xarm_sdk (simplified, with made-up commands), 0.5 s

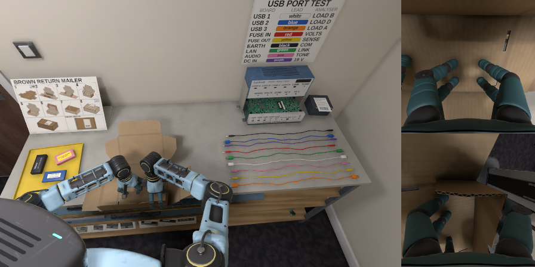R 397 -78 880, -32 0 -95, -95 -1 32, 67, tips 19 -41 131, 19 43 131, -19 43 131, -19 -41 131. L 458 45 868, 0 0 -100, -1 100 0, 33, tips 19 25 131, 19 -25 131, -19 -25 131, -19 25 131. Base. Camera 36 -216 1849, 59 -7 -80, -8 -100 3
right.set_servo_cartesian([396.8, -78.5, 880.4, 161.2, -0.1, -89.3])
right.set_gripper_position(513)
right.move_thumb(18.6, -40.7, 131.0)
right.move_index(18.6, 42.9, 131.2)
right.move_middle(-18.6, 42.7, 131.0)
right.move_ring(-18.6, -40.7, 130.9)
left.set_servo_cartesian([458.0, 44.6, 867.7, -180.0, -0.1, -179.6])
left.set_gripper_position(253)
left.move_thumb(18.5, 24.7, 131.3)
left.move_index(18.6, -24.8, 131.2)
left.move_middle(-18.6, -25.2, 131.1)
left.move_ring(-18.6, 24.6, 131.0)
base.move(0.0, 0.0, 0.0)

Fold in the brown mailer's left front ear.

right.set_servo_cartesian([396.6, -79.3, 873.7, 159.9, 0.0, -89.3])
right.set_gripper_position(539)
right.move_thumb(18.6, -45.7, 131.1)
right.move_index(18.6, 41.3, 131.5)
right.move_middle(-18.6, 41.8, 130.9)
right.move_ring(-18.6, -45.7, 131.0)
left.set_servo_cartesian([460.9, 45.1, 916.2, -179.8, -0.2, -179.5])
left.set_gripper_position(274)
left.move_thumb(19.0, 25.6, 131.2)
left.move_index(18.6, -25.9, 131.6)
left.move_middle(-18.6, -25.4, 130.8)
left.move_ring(-18.6, 24.6, 131.8)
